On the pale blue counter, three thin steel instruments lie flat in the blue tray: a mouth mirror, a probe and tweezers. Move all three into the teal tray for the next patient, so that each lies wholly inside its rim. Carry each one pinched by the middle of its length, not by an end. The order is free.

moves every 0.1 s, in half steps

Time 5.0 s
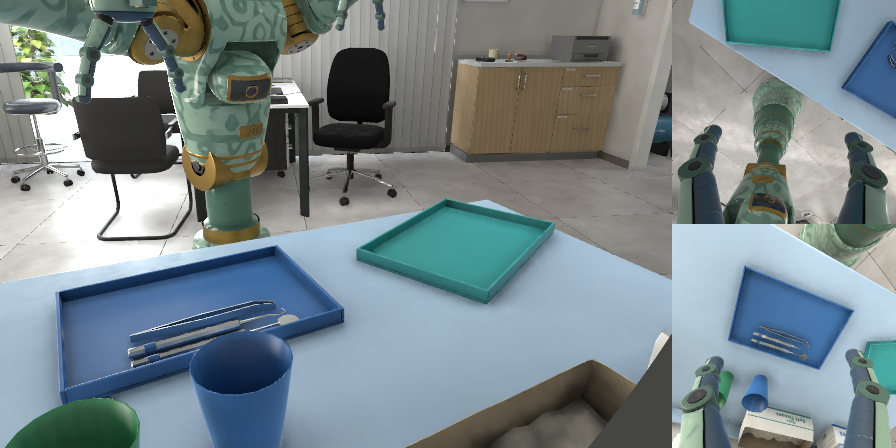C522 R453513366500600500560500580083t500451596i500549597e397488390 L508499427500600500440500420083t500550596i500451597e526466487

R500498504t500501500i500499500 L500498504
R499500503t500509500i500488500
R501504502t500512500
R501504502t500511499i500490499
Rt500508499i500490499
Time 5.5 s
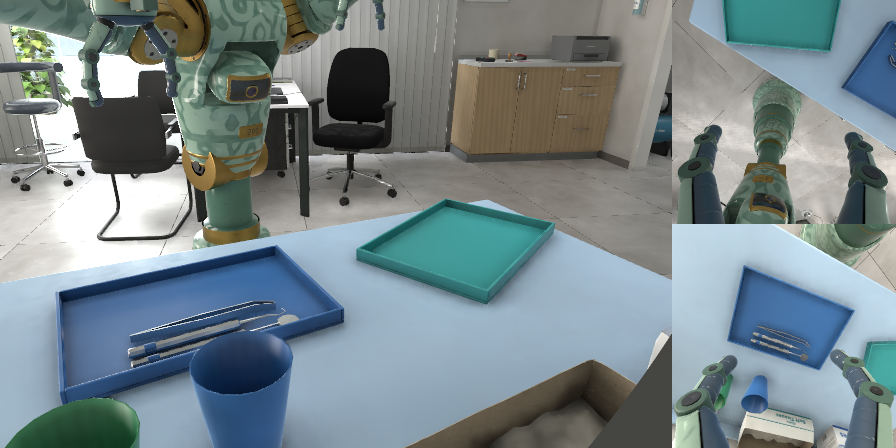C522 R453514366500600500560500580064t500462597i500537597e397488390 L508499427500600500440500420083t500550596i500451597e526466487

Rt500506500i500489500
Rt500505500i500488500
Rt500505500i500488500
Rt500506500i500488500
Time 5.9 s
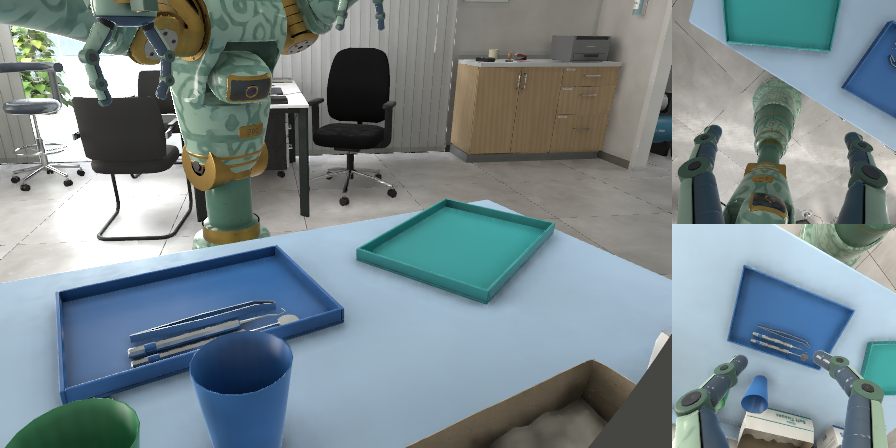C522 R453514366500600500560500580044t500469596i500524597e397488390 L508499427500600500440500420083t500550596i500451597e526466487

R500498504t500507500i500493500
R499496507t500508500i500495500
Rt500511500i500496500
Rt500506499i500489497
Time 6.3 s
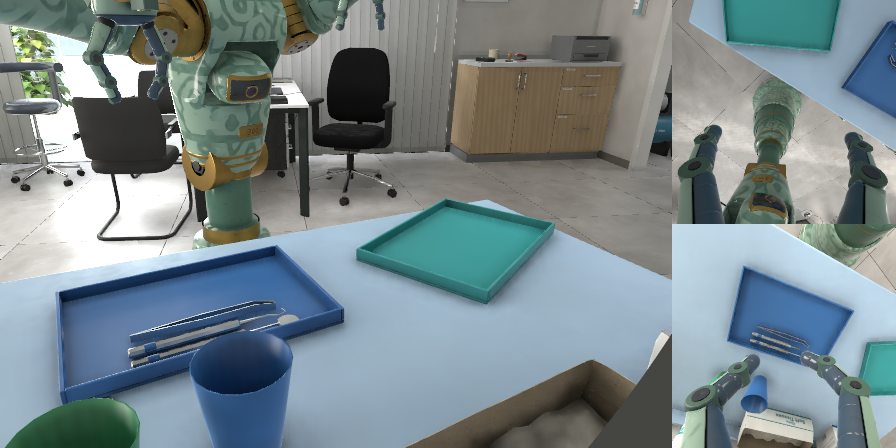C522 R453514366500600500560500580026t500479596i500516597e397488390 L508499427500600500440500420083t500550596i500451597e526466487

Rt500520492i500470483
Rt500507498i500491497
Rt500518492i500483489
R502498504500498500500t500495504i500516507
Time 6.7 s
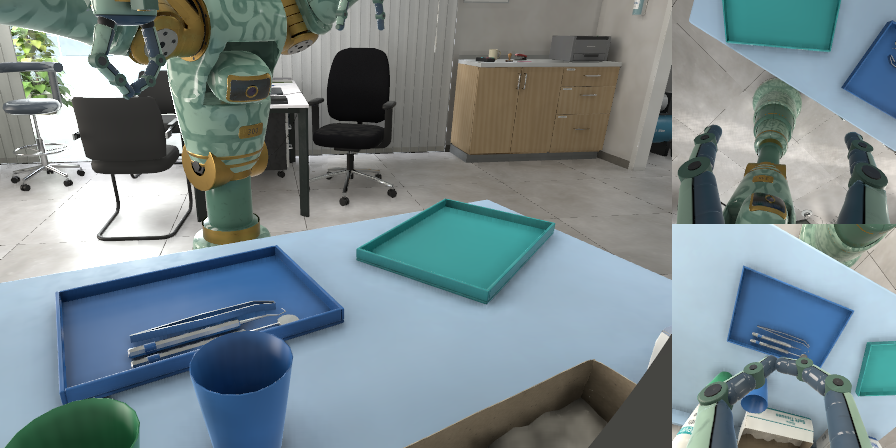C522 R453514366500600500560500580000t500492593i500499590e397488390 L508499427500600500440500420083t500550596i500451597e526466487

R503502501500494500500
R506506500499490498500t500493503
R512508497499486498500
R515512494499480498500e516506491
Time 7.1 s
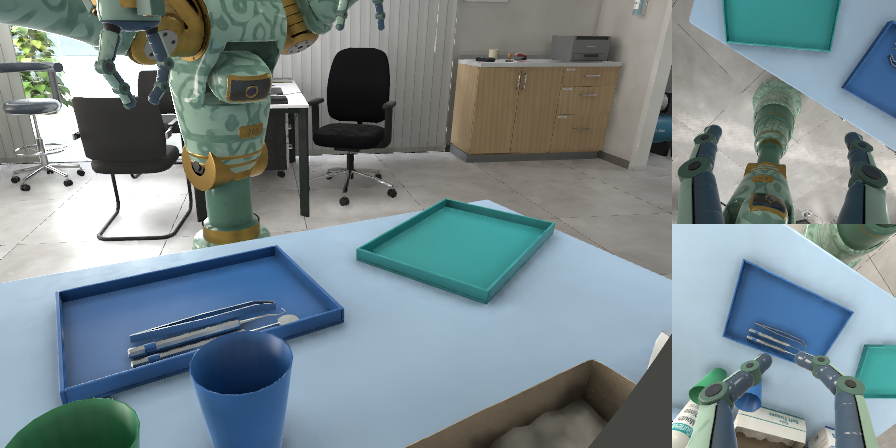C522 R454516366501600500554500584017t500486597i500513597e397488390 L508499427500600500440500420083t500550596i500451597e526466487

R518516492499476498500e518510491
R521522493498472496500e518512491 L499500503
R523524493498468496500e520514490
R525530492500464496500e521516489
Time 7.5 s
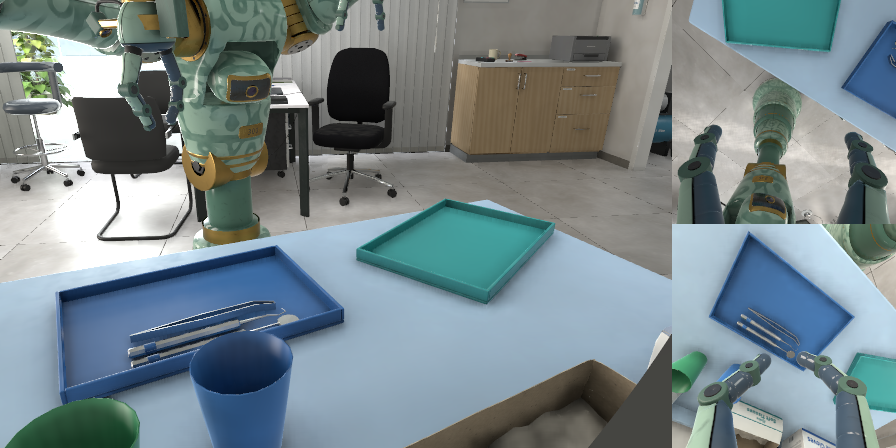C522 R459520363503600500535499594018t500485597i500514597e401491388 L508499427500600500440500420083t500550596i500451597e526466487

R527536491500462494500e520518490
R527542491500460494500e520522490
R525546492501460493500e520524490
R523548493501460493500e518528492 Le498502494
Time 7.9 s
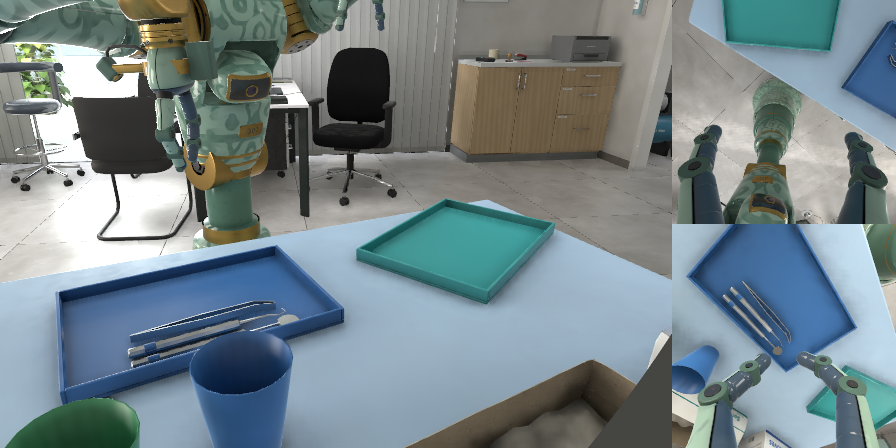C522 R465530361507600502506497600018t500485597i500514597e405495386 L508499427500600500440500420083t500550596i500451597e526465487

R519550494501462491500e517532493 Le498502496
R516554496501464491500e514534497
R512554497501466491500e512534497
R506554498501468491500e507540501
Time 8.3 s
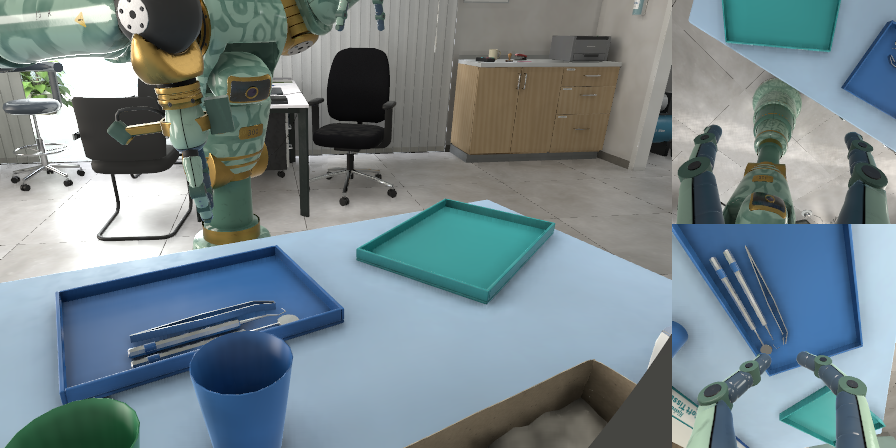C522 R469542359512599506478497598018t500485597i500514597e407502385 L508499427500600500440500420083t500550596i500451597e526466487

R501552497501472491500e505538502
R497550499500474494500e503532503
R496544500500478494500e502532504
R494538500500482496500e502526504
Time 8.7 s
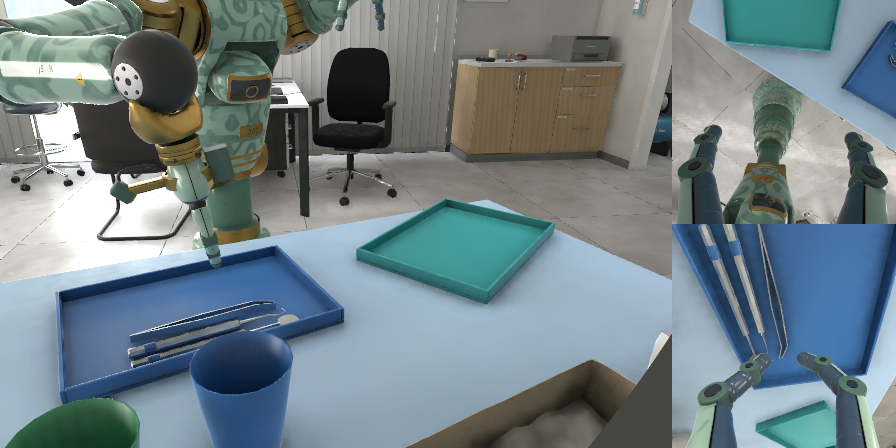C522 R469553358517598509459499591018t500485597i500514597e407509386 L508499427500600500440500420083t500550596i500451597e526466487

R492532501498486496500e500522504
R494524500498490496500
R494516502499494498500
R497508503499496498500
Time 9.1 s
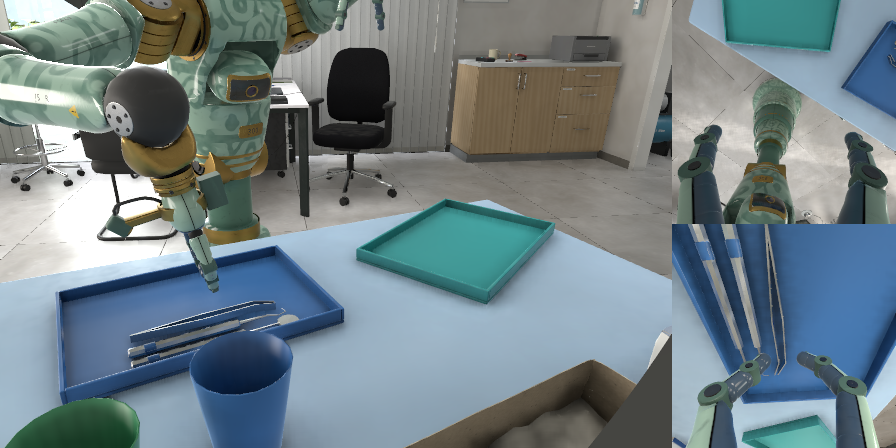C522 R467558357518598510452500588018t500485597i500514597e406512387 L508499427500600500440500420083t500550596i500451597e526465487

hold
R499498503500500500500
hold
hold
R498508501
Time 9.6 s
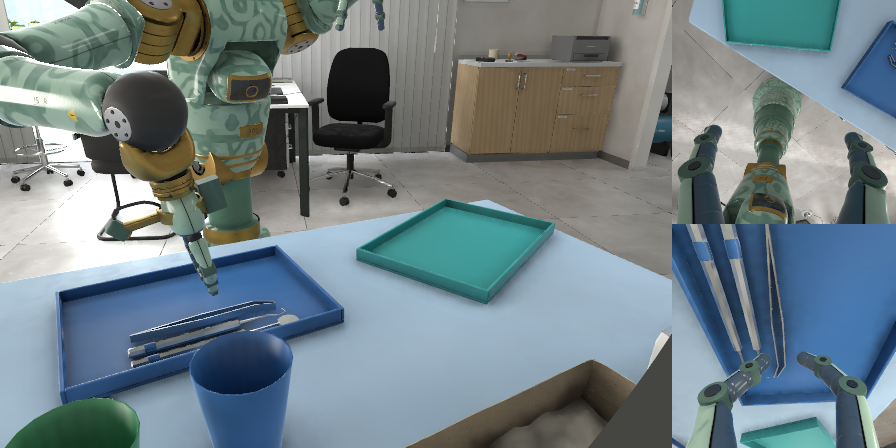C522 R467559357518598510451500587018t500485597i500514597e406512387 L508499427500600500440500420083t500550596i500451597e526465487

R497518499
R497524499
R497524499
R496520502
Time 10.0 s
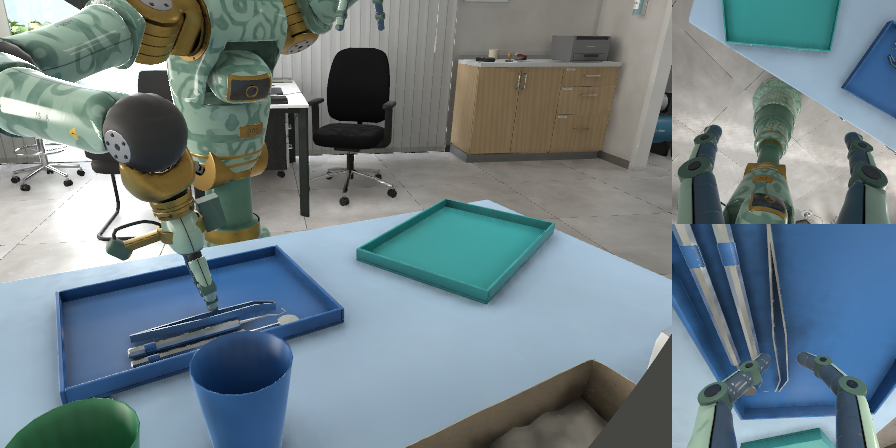C522 R467563357518598510451500587018t500485597i500514597e407514387 L508499427500600500440500420083t500550596i500451597e526465487

R499516503
R499514503500500500500
R499514503
hold
